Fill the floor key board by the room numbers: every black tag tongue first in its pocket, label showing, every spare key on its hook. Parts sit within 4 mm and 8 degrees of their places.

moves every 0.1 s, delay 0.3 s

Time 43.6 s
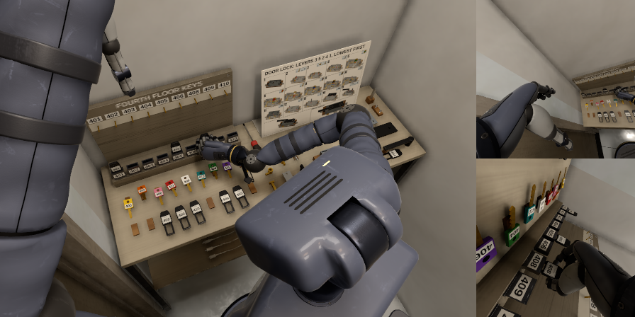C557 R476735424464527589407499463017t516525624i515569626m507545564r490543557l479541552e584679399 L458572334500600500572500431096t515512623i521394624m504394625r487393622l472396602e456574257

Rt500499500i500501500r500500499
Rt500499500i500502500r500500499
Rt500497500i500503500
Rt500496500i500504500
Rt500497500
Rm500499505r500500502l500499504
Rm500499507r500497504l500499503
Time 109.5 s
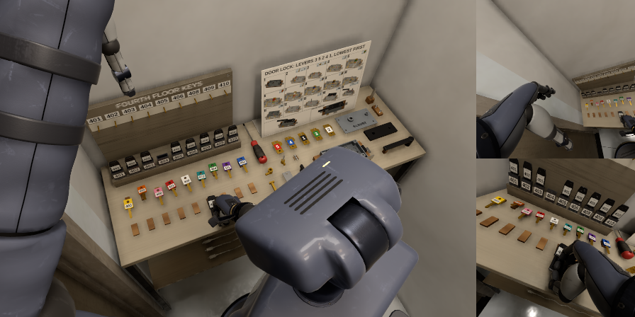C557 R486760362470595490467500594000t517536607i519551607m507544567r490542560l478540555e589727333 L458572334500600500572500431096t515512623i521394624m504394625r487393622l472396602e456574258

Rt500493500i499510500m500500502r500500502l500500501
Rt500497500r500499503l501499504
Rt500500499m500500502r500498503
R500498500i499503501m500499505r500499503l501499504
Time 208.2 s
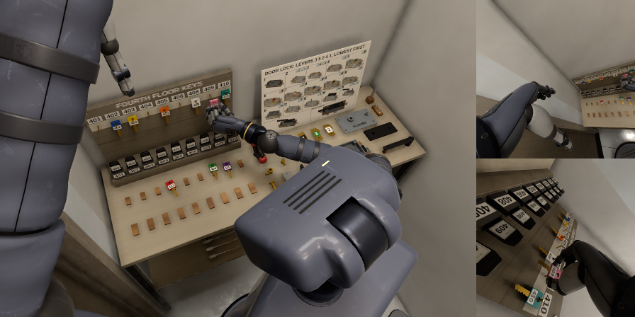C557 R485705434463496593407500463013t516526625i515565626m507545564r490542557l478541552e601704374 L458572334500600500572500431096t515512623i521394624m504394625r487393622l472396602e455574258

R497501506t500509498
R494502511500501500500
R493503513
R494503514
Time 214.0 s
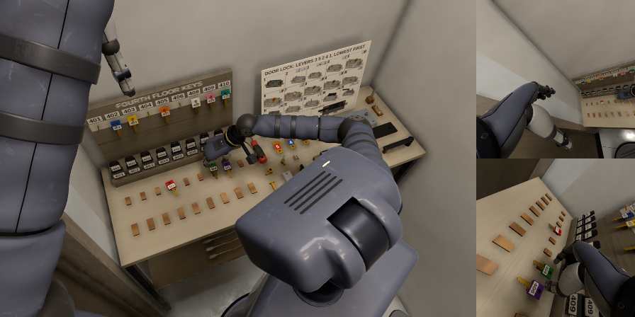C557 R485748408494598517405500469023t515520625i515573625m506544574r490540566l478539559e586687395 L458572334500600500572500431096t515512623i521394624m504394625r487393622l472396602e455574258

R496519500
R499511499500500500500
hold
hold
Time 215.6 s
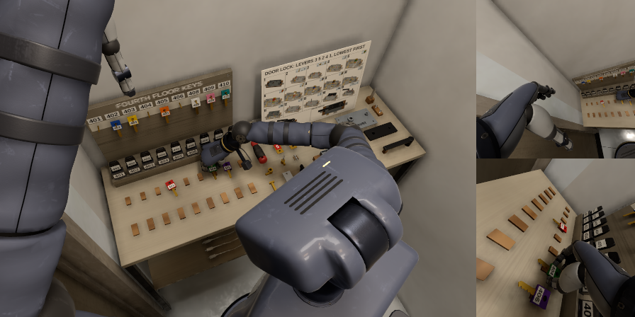C557 R481757409495598517405500469013t515528625i515567626m506544573r490540565l479539559e581691393 L458572334500600500572500431096t515512623i521394624m504394625r487393622l472396602e455574258

R490468499509499504500m500500497l501500498
R480467497517499506500i501491498m500500497r500500497l500500498
R474468496522499508500
R472470495524499509500t500509498m500500497r500501497l500501498
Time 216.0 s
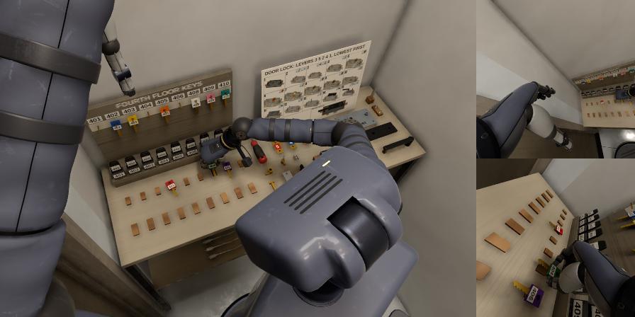C557 R480749409492597522405500469012t515528625i515567626m506544569r490540562l479539556e582689394 L458572334500600500572500431096t515512623i521394624m504394625r487393622l472396602e455574258

R471471495524499510500
R471471496525499510500
R472471496525499510500
R472471497525500510500m500501499r500501499l500501499
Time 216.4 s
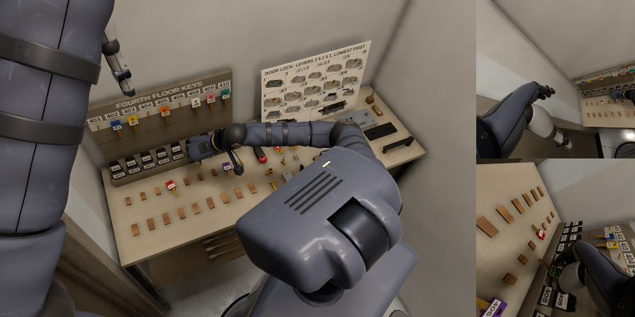C557 R468735408481583553406499467012t515528625i515567626m506544566r490541559l479540553e579691393 L458572334500600500572500431096t515512623i521394624m504394625r487393622l472396602e455574258

R471472497525500509500e479516490
R471473497526499509500e478515489
R471473498526499510500e478515487
R471474499525499510500
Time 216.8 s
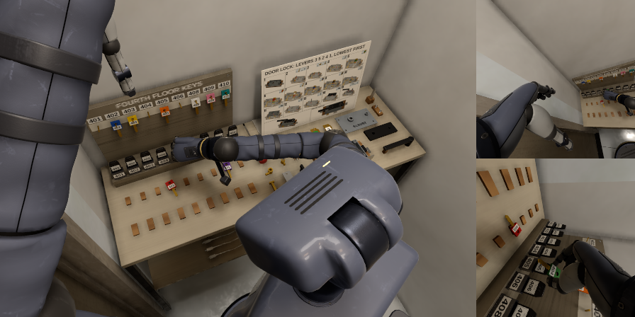C557 R455722408471555578406498466012t515528625i515567626m506545565r490542558l478541552e570699389 L458572334500600500572500431096t515512623i521394624m504394625r487393622l472396602e456574258

R473475505525499509500
R476479511524499509500
R482486516519499507500
R489493517513499505500
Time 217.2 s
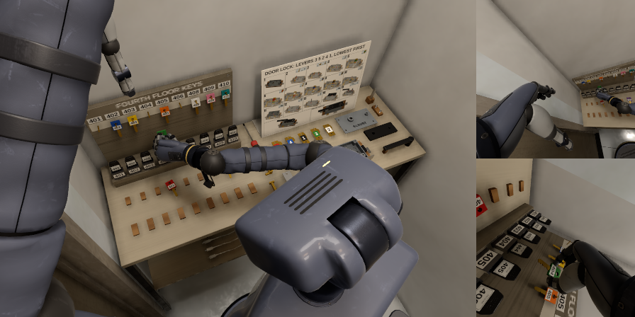C557 R442709409465519592407499464012t515528625i515567626m506545565r490542558l478541552e561704384 L458572334500600500572500431096t515512623i521394624m504394625r487393622l472396602e455574257

R495497511507500503500
R499500504503500501500
hold
hold
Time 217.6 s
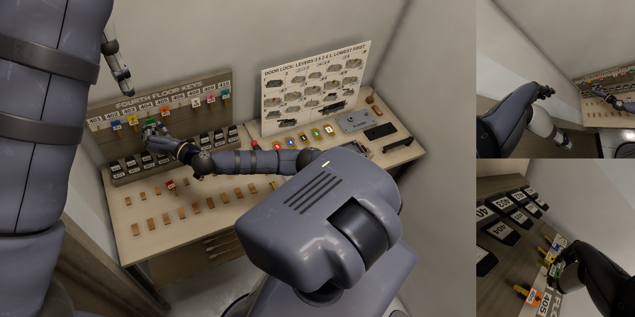C557 R437705416463497593407500463012t515528625i515567626m506545565r490542558l478541552e557707381 L458572334500600500572500431096t515512623i521394624m504394625r487393622l472396602e455574257

R499501505
R496503511500500501500
R494503514
R494503514
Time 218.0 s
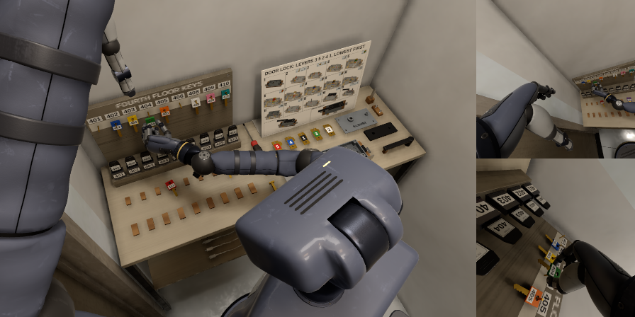C557 R437705416463496593407500463012t515528625i515567626m506545565r490542558l478541552e557707381 L458572334500600500572500431096t515512623i521394624m504394625r487393622l472396602e455574257

R495502513
R496502510
R498502506
R500502502t502509498
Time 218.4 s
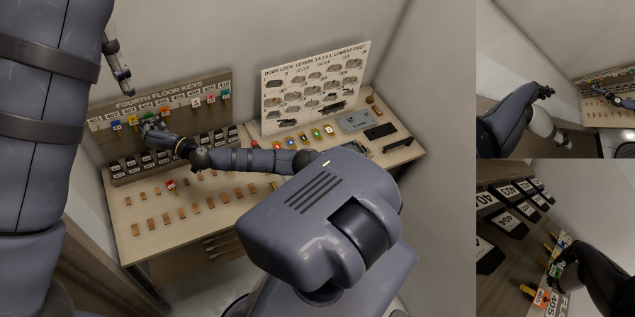C557 R434706422463496593407499463012t515528625i515567626m506545565r490542558l478541552e554707381 L458572334500600500572500431096t515512623i521394624m504394625r487393622l472396602e455574257

R500501500
hold
hold
Rt501506498i501493498
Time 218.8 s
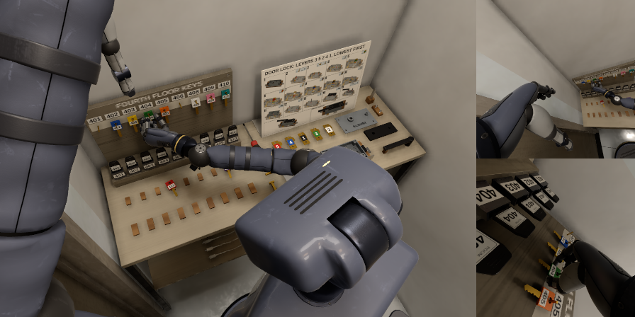C557 R434707424463496593407499463012t515528625i515567626m506545565r490542558l478541552e553707381 L458572334500600500572500431096t515512623i521394624m504394625r487393622l472396602e455574257

Rt500502500i500498500
Rt500499500i500501500
Rt500498500i500502500
Rt500497500i500503500
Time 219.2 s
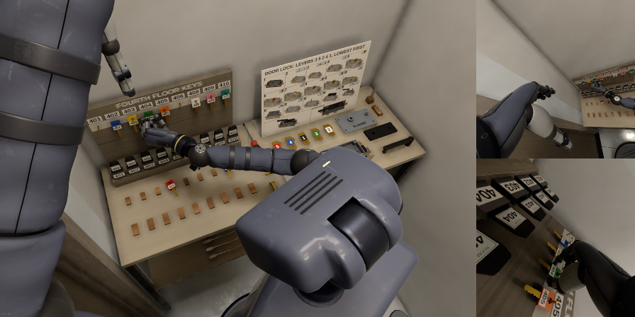C557 R434707424463496593407499463013t515528625i515567626m506545565r490542558l478541552e553707381 L458572334500600500572500431096t515512623i521394624m504394625r487393622l472396602e455574257

Rt500496500i500504500
Rt500494500i500505500m500499504r500500502l500499502
Ri500503500m500500506l501497503
Rm500500506r500499506l501498504
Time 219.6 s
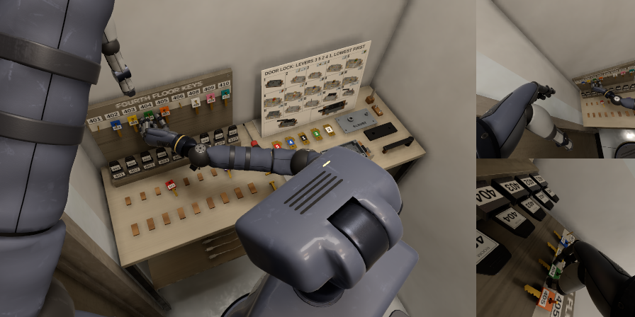C557 R434707424463496593407499463018t515525625i515570626m506545565r490542558l478541552e553707381 L458572334500600500572500431096t515512623i521394624m504394625r487393622l472396602e455574257

Rt500499500m500500505l500500502
Rm500500502r500499505l500500502
Rm500500502r500500502l500500502
Rm500500502r500500502
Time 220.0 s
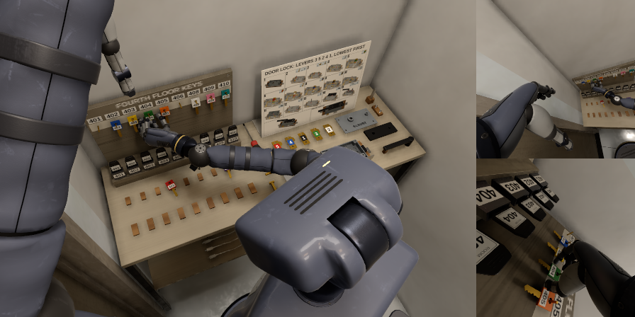C557 R434707424463496593407499463024t515520625i515573626m506544571r490541563l479539556e553707381 L458572334500600500572500431096t515512623i521394624m504394625r487393622l472396602e455574257

Rl500500502
hold
Rl500500502
hold
R501500498
R504499490
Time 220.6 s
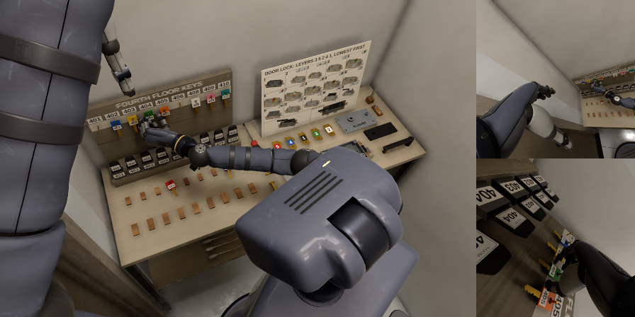C557 R434707424463496593407499463024t515520625i515573626m506544574r490541566l478539559e553707381 L458572334500600500572500431096t515512623i521394624m504394625r487393622l472396602e455574257

R508499481499500499500
R512502472494499497500e513497506
R515505466488498494500
R516508465483498491500
R516513466479498489500
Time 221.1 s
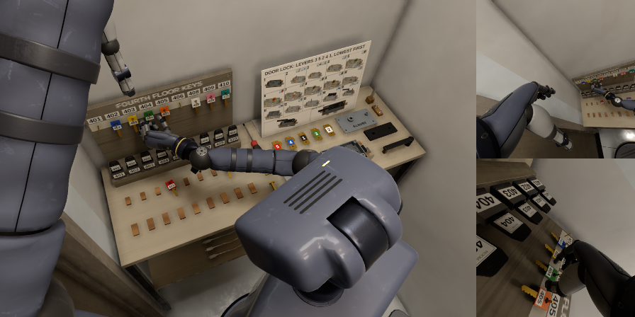C557 R436707418463498593407499463024t515520625i515573626m506544574r490541566l478539560e557707381 L458572334500600500572500431096t515512623i521394624m504394625r487393622l472396602e455574257

R513517472478498488500
R510519478478498488500
R507522486477498488500
R505523492477497488500
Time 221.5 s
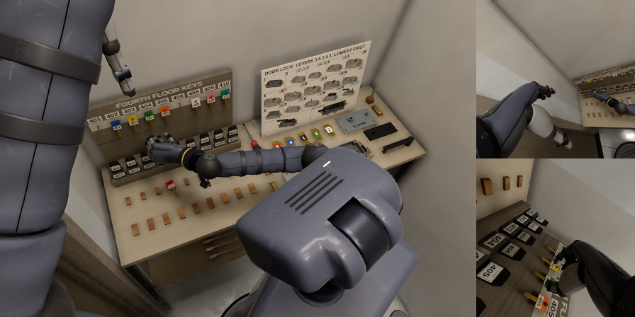C557 R442712403462527588408501460024t515520625i515573626m506544574r490541566l478539560e561703386 L458572334500600500572500431096t515512623i521394624m504394625r487393622l472396602e455574257

R504525495477497488500
R504526495477498488500
R503526495477498488500
R503526496477498489500
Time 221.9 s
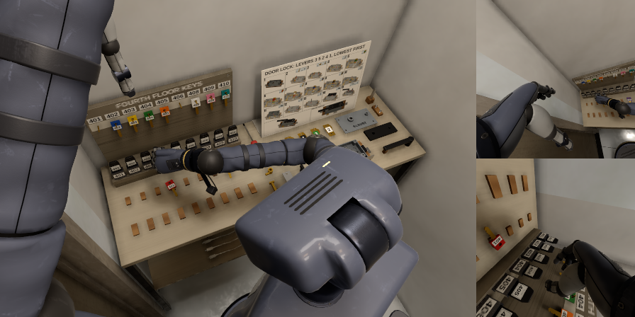C557 R445723397466560573410503456024t515520625i515573626m506544574r490541566l478539560e560698390 L458572334500600500572500431096t515512623i521394624m504394625r487393622l472396602e455574258

R503527496477498489500
R503527495478497489500
R503524495479497489500
R503521496481498491500
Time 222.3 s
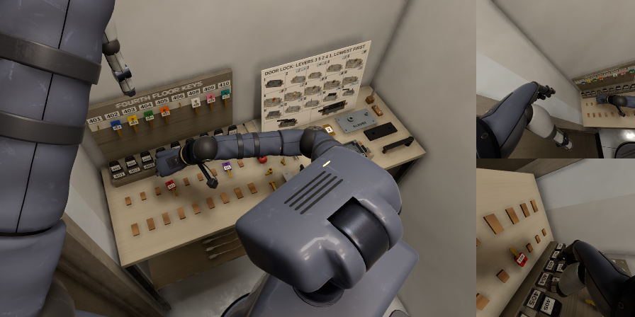C557 R447736394476585547412502452024t515520625i515573626m506544574r490541566l478539560e557694392 L458572334500600500572500431096t515512623i521394624m504394625r487393622l472396602e455574257

R502515497486499493500
R501509498492499496500
R500504499
R500501499499500499500
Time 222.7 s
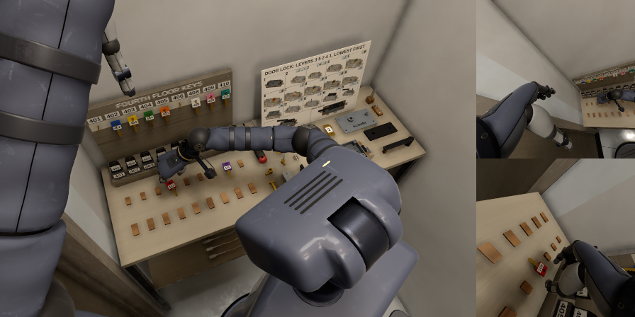C557 R449746391488597520414500449024t515520625i515573626m506544574r490541566l478539560e552694392 L458572334500600500572500431096t515512623i521394624m504394625r487393622l472396602e455574257

R500500500
hold
hold
hold
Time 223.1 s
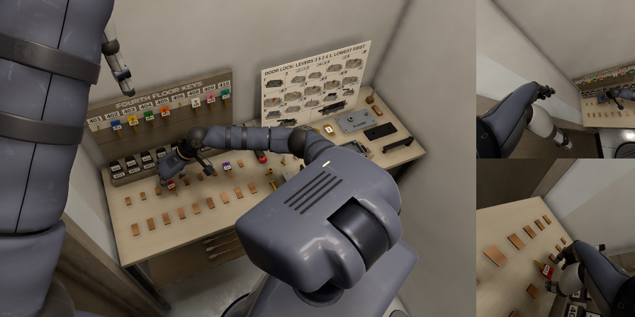C557 R449748391491598515414500448024t515520625i515573626m506544574r490541566l478539560e551694391 L458572334500600500572500431096t515512623i521394624m504394625r487393622l472396602e455574257

hold
R495510499
R490521499500500501500
R491524499
R496519500
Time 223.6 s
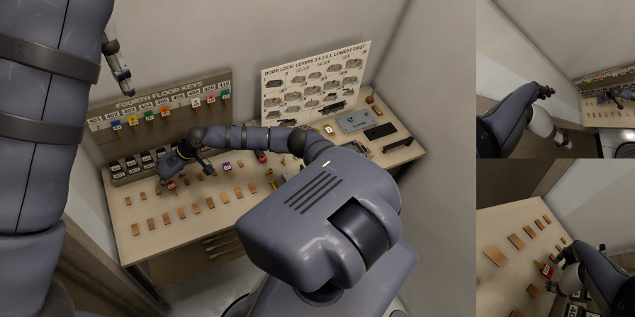C557 R448749391491598515414500448024t515520625i515573626m506544574r490541566l478539560e550694391 L458572334500600500572500431096t515512623i521394624m504394625r487393622l472396602e455574258

R499510500
R501503500
hold
hold
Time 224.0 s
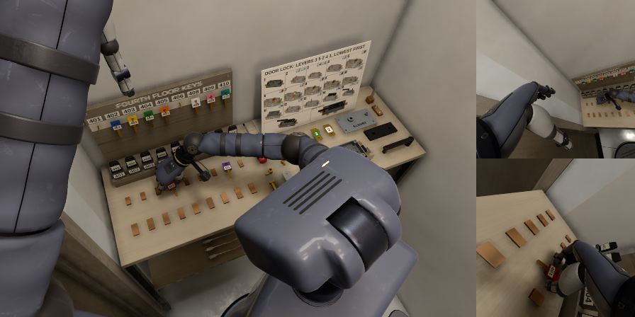C557 R446758391491598515414500448024t515520625i515573626m506544574r490541566l478539560e547697388 L457572334500600500572500431096t515512623i521394624m504394625r487393622l472396602e455574258

Rt500506500i500494500
Rt500507500i500493500
Ri500493499
Rt500506499i500493499
